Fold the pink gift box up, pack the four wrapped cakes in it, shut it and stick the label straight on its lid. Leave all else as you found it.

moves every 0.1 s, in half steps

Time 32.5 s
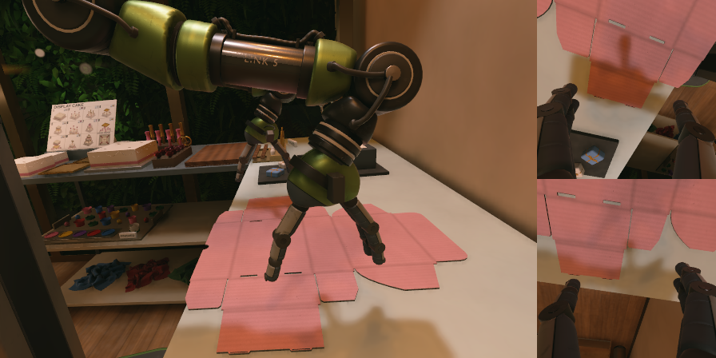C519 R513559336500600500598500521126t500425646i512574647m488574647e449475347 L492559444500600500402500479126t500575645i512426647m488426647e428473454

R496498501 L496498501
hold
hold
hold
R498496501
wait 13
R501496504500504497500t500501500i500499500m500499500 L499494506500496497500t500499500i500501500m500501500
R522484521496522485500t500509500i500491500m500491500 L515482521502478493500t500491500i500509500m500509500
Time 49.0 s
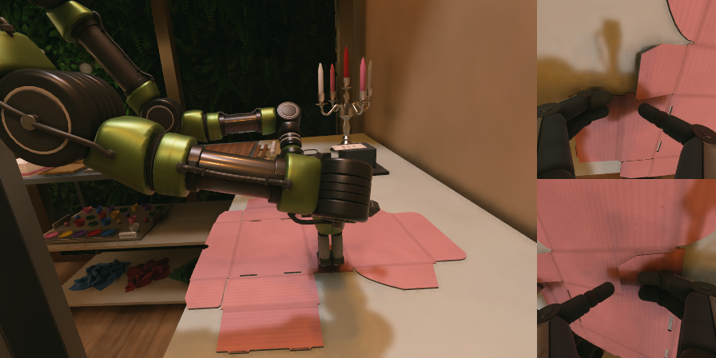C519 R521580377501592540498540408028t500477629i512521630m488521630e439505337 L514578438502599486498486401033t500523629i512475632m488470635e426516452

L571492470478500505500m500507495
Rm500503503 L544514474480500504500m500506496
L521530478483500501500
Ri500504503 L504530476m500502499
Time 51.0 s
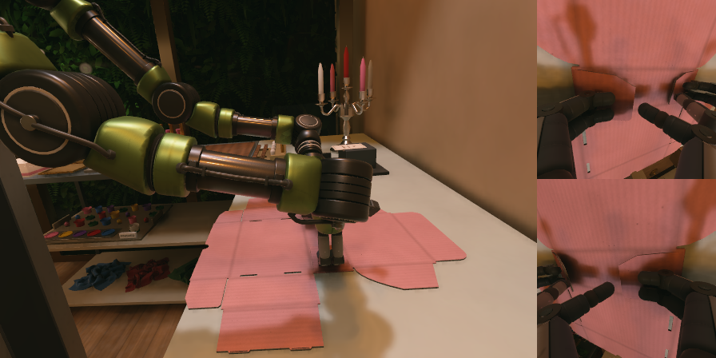C519 R521580377501592540498540408028t500477629i512522631m488522630e439505337 L521578404499592460498460408028t500523629i512478631m488478631e439507445

R494506499 L498520491497500500500
R495490494500500500500 L499514496
R494472484497500500500 L499504498
R495456465496500501500 L497488505503500500500
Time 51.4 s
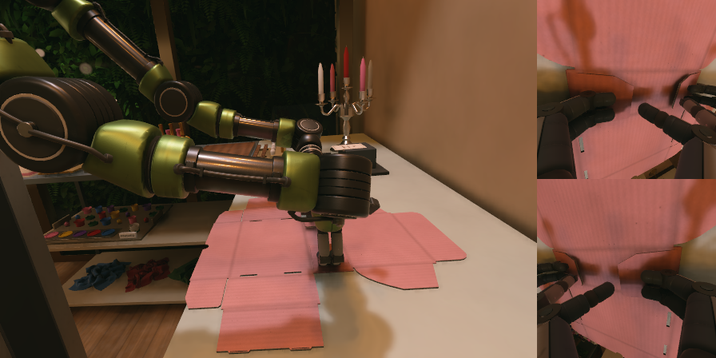C519 R520578376501592539498539408033t500477629i512526633m488526633e437507337 L521580404499591460498460409027t500523629i512479630m488479630e440506445

R497444449494500499500i500501500m500501500 L497472515i500499501
R494444435492500496500i500497498m500496498 L497454534504500499500
R494444430488500492500i500496497 L498446551506500498500
R493446425483500486500i500496498m500496498 L497444562509500495500i500499500
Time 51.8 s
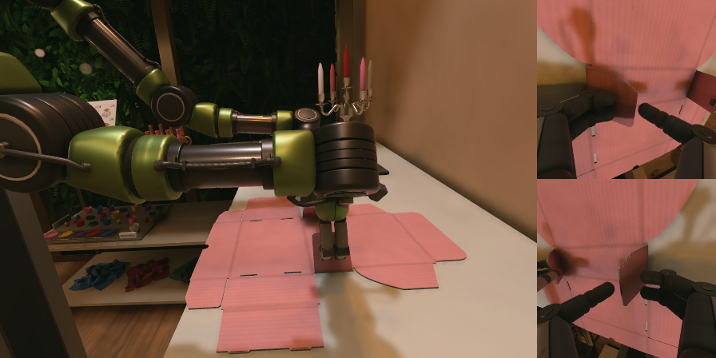C519 R520569365503594534499534406030t500477629i512524631m488524631e433510334 L521573409500593462498462407028t500523629i512478631m488478631e437509446

R492446427477502485500 L497446569511500491500
R465464433473502486500 L500446572517500486500
R432484442472502492500 L496448573523498484500
R379506447473502496500 L470464574527498486500
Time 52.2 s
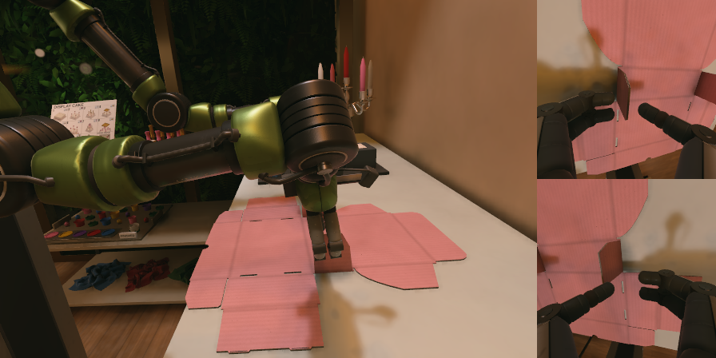C519 R514563354511597520500520402029t500477629i512523631m488523631e423516332 L521564422507596472496472404028t500523629i512477631m488478631e432513449

R339520449476502499500 L435484572526498491500
R325530457483502504500 L381504566526498497500
R333538466491500508500 L341518558524498498500
R350550478499500511500 L327532544517498502500
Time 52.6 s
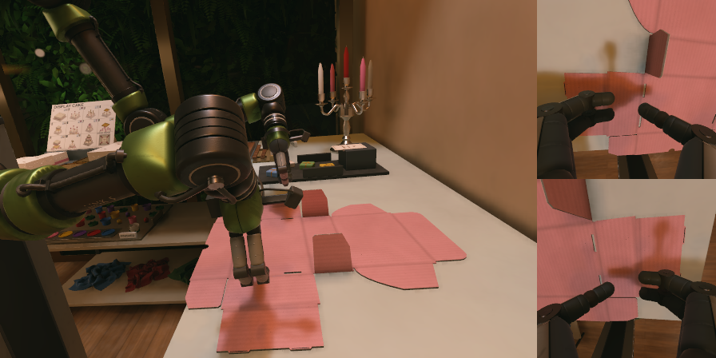C519 R486569346510599511499511401029t500477629i512523631m488523631e398526333 L502565433511598486497487401028t500523629i512477631m488478631e414522450

R365562489504500515500 L336540534508498504500
R388564499507500515500 L353554520500500510500
R412558503509500514500 L366562514496500514500
R446538503506500511500 L387564507493502516500
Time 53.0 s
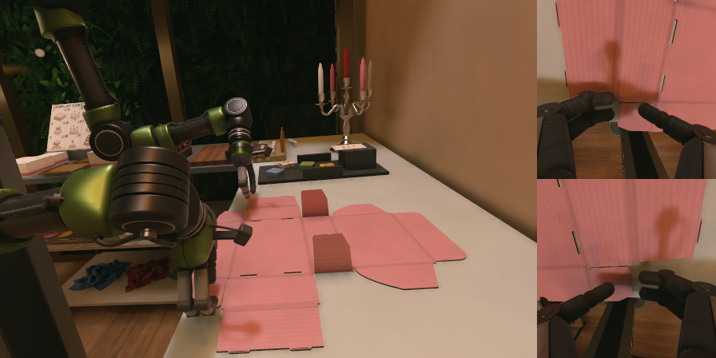C519 R468579346502599515498515401029t500477629i512523631m488523631e382529335 L477574437506599487498487401028t500523629i512477631m488478631e391528448

L410556504494500515500
L444536502496500511500
L472518500
hold
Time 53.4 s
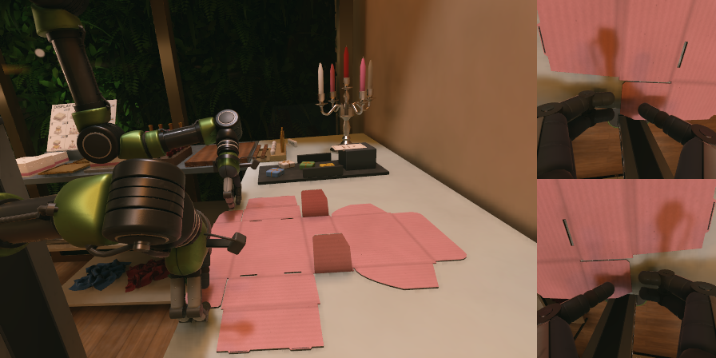C519 R466580346500599516498516401029t500477629i512523631m488523631e380529335 L468580437500599485498485401028t500523629i512477631m488478631e383529447

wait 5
L497498500
hold
hold
hold
R500508503 L497508500
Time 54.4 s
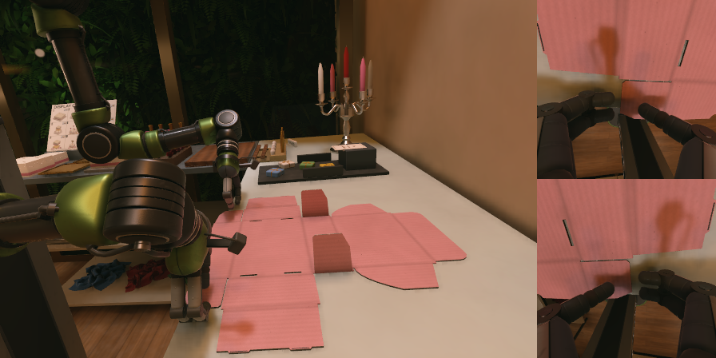C519 R466580346500599515498515401029t500477629i512523631m488523631e381529335 L467580437500599485498485401028t500523629i512477631m488478631e383529447

R498516504 L497516497
R499522508 L496522495
R498520510 L496520493
R497514513 L497514490
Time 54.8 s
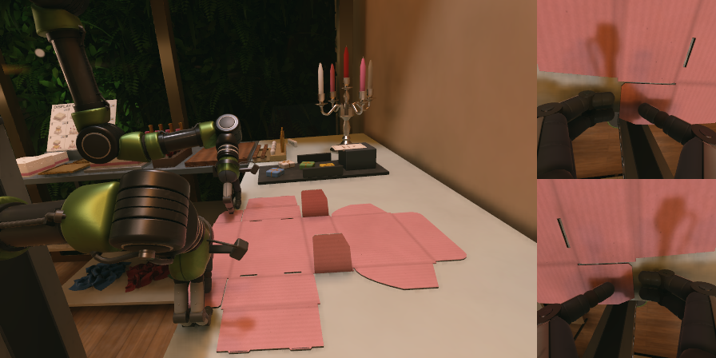C519 R466583347500599515498515401029t500477629i512522630m488522630e381529335 L467583436500599485499485401028t500523629i512478631m488478631e383529447

R497506515 L497506487
R498504517 L497504484
R498504517 L497502484
L498502488
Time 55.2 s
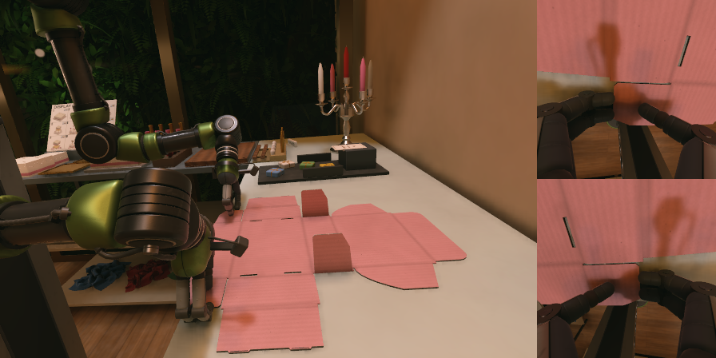C519 R466584349500599515498515401029t500477629i512523630m488523630e380529335 L467583434500599485498485401028t500523629i512477630m488477630e382529447

R498502507 Li500500501m500499501
R498496507500498500500m500499501 L498496494500500500500
R498490507497498500500 L499488496503500500500m500501501
R498480507494500499500i500498501 L498480494506500501500i500502500
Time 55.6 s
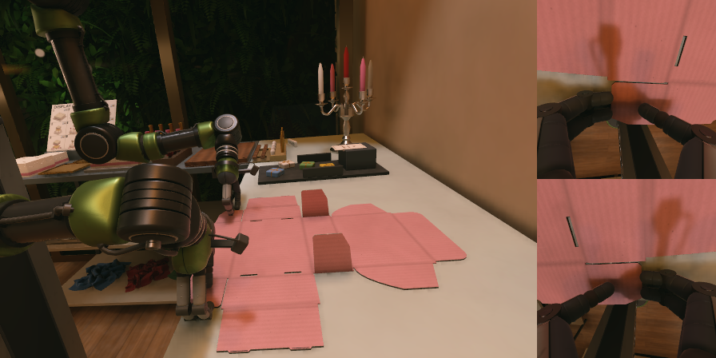C519 R466583350500599514498514401031t500477629i512525631m488525632e380529335 L467583434500599486499486401030t500523629i512475632m488475632e382529447

R498472507492500499500i500497500m500497500 L498472494508500501500m500503499
R496464511487500500500m500496499 L495464488513500500500i500504499
R496458517484500500500i500495498 L496458483517500499500
R497456525480500501500m500495498 L497454474520500499500i500505498m500504498
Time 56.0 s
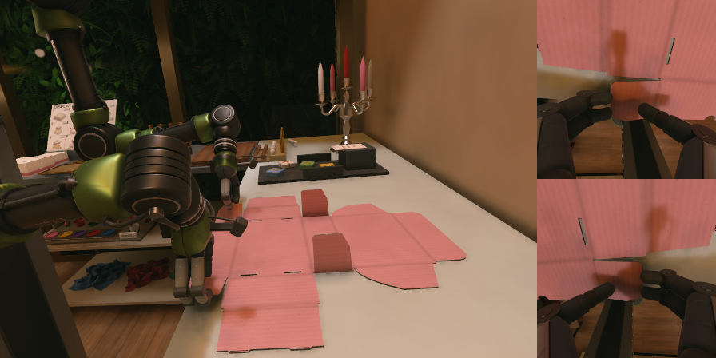C519 R466577351500600506498506400031t500477629i512525632m488525632e380529335 L467577432500600494499494400031t500523629i512475632m488475632e382529446

R498456533480500501500m500494498 L498456466520502499500m500505498
R499460540480500501500i500494498 L497460461520502499500i500506498m500506498
R499468537484500500500m500493497 L498468466516500500500i500507498
R498476510503500500500i500493497 L499476493498500501500i500507498m500507498
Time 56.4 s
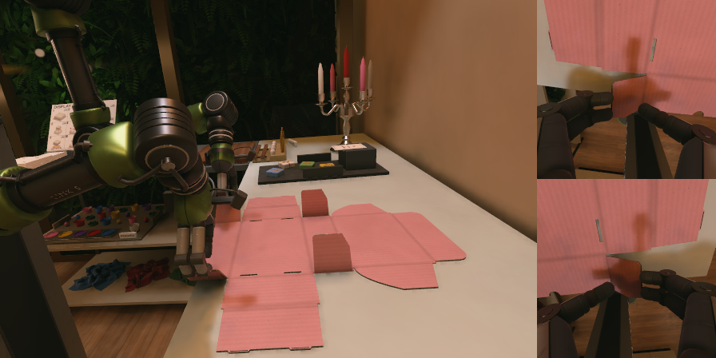C519 R466570356500600495498495400030t500477629i512523631m488523631e381529336 L467570427500600505498505400029t500523629i512477631m488477631e382529446

R497488477521500501500m500493498 L505486525480500501500
R496510451536500499500 L529502548472500497500
R497532443540500498500i500501501m500501501 L555520558478500495500i500499500m500498500
R496550457534500498500i500503502m500504501 L572538553485500494500i500497501m500497501
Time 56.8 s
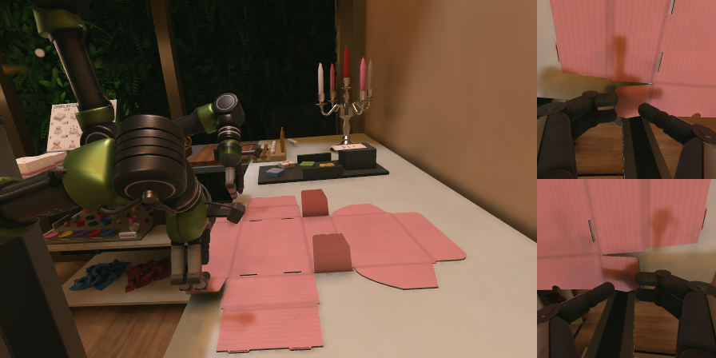C519 R466573349500599514498514401025t500477629i512519629m488519630e380529335 L473571434501600492498492400025t500523629i512481630m488481630e386529447

R498558473527500498500i500504502 L574548543i500496501
R499554493520500499500 L559552531496500495500m500498501
R499544506513500500500 L542552523
R496526508507500499500 L524548514
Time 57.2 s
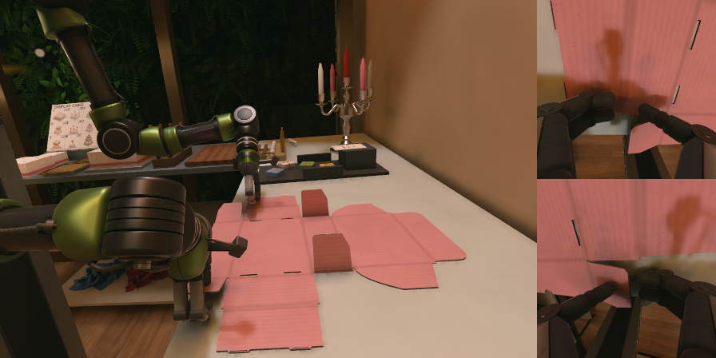C519 R466581348500597525498525403028t500477629i512522631m488522630e381529335 L483580440503599489498489401028t500523629i512478630m488478630e395528449

R496512508 L513538510
R498504517 L507524505
R500500528503500500500 L501512502
R500480528513500500500 Lm500498502
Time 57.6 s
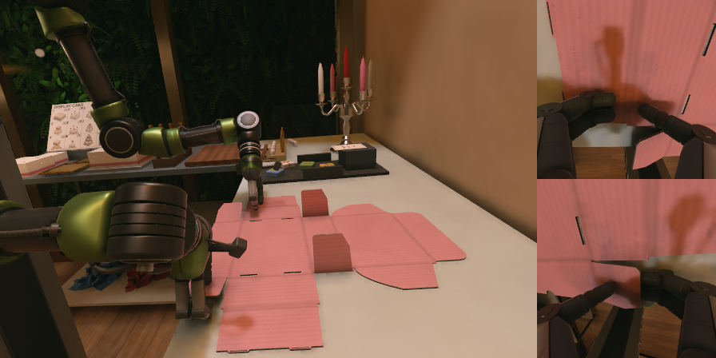C519 R466582351500596527498527404028t500477629i512522631m488522630e381529335 L484583441504599490498490401026t500523629i512479629m488480629e397527449

R500456526524500501500
R501442533523500499500 Li500498502m500497503
R501442546 Lm500496504
R500456560 Li500498503
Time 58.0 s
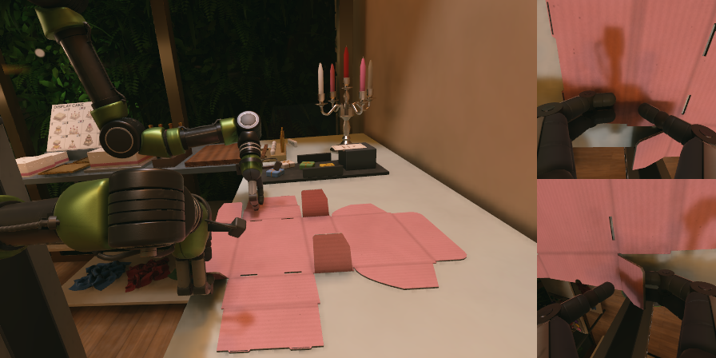C519 R466574358501593537498537407029t500477629i512523631m488523630e381529335 L484583440504599490498490400026t500523629i512479629m488480629e397527449

R499470568 Li500497503m500495505
R499486571
R502500568 Li500497503m500495505
R501514561 Lm500494505
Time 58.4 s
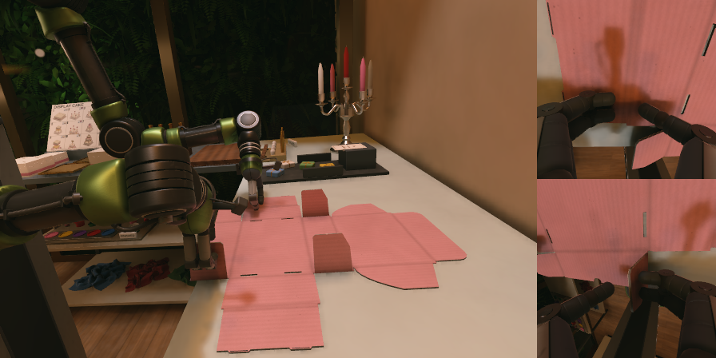C519 R466571369500593537498537407029t500477629i512523631m488522630e380529335 L484583440504599490498490400027t500523629i512478630m488479629e397527449

R501524551
R500528541504500499500
R499528534 Lm500493505
R500528526507500499500 Li500497503
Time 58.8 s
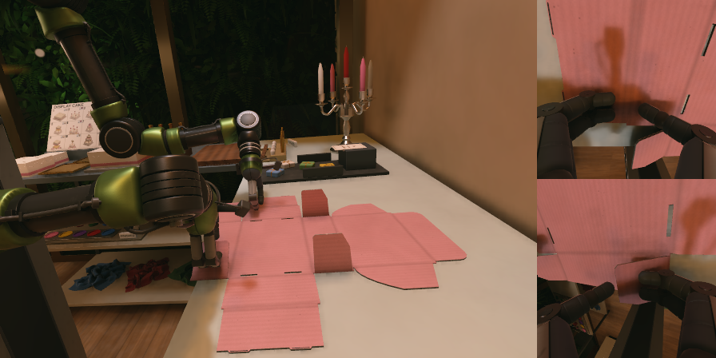C519 R466576376501592538498538408029t500477629i512523631m488522630e380529336 L484583440504599490498490400027t500523629i512478630m488479630e397527449

R501526520i500499499
R500524516 Lm500492505
R499522511503500500500i500499500 Li500496502
R501518507 Lm500492505
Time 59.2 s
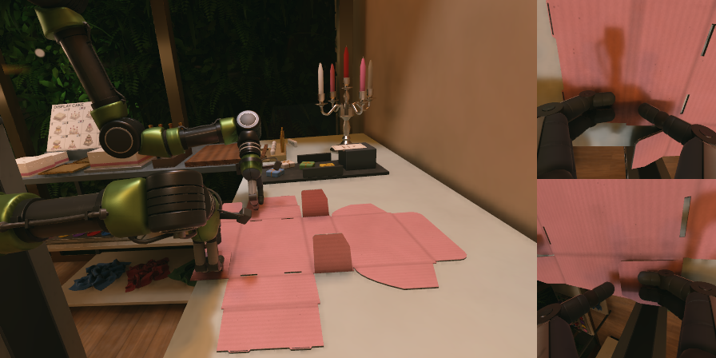C519 R466580378501591540498540409028t500477629i512522630m488522630e380529336 L484583440504599490498490400027t500523629i512478631m488479630e397527449

R500512503i500500501m500500501
Lm500491505
R500508503i500501501
R500508503i500502501
hold
Lm500491506
Rm500502502
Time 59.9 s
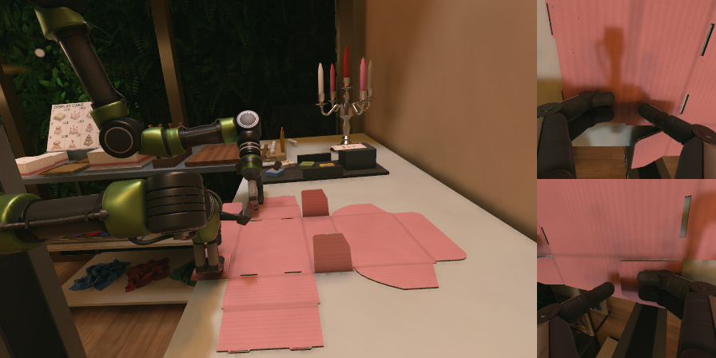C519 R466580378501592540498540408027t500477629i512521630m488521630e380529336 L484583440504599490498490400028t500523629i512477631m488478630e398527449

Ri500503502 L493500504
L480482504i500497502
L457468501496500501500
Ri500504502m500502503 L431464492491500505500i500501499m500493503
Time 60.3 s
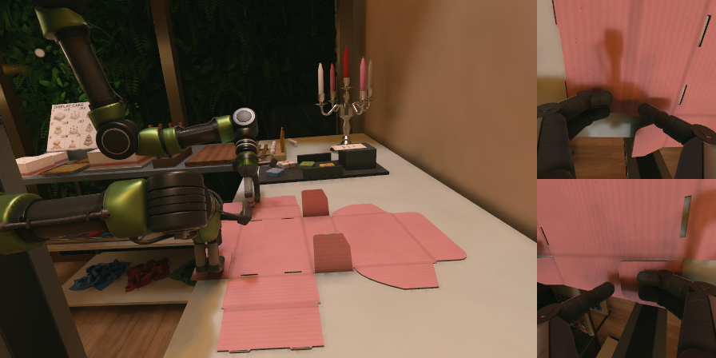C519 R467580378501592540498540408027t500477629i512521630m488521630e380529336 L480580440504599489498489401033t500523629i512475633m488471636e395528449

L418470482487500506500i500503498m500503497
Rm500503503 L417484475479502506500m500507495
L438504475478502505500
Ri500504502 L465528479480500504500
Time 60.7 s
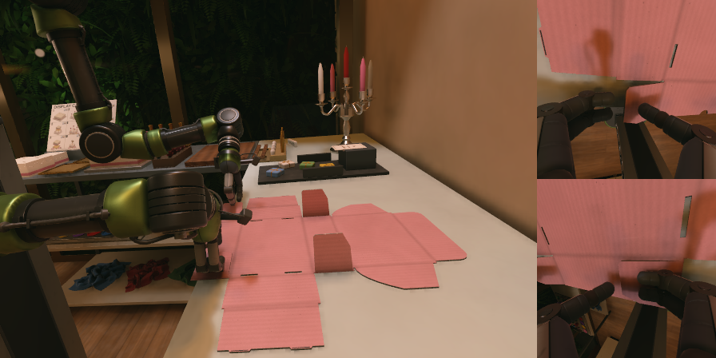C519 R467580378501592540498540408028t500477629i512521630m488522630e380529336 L468578436501598479498479402029t500523629i512477631m488476631e385529447

L484536477487500503500m500502499
Ri500505503m500503503 L496528470
L499502467490500500500
L498470473479500499500
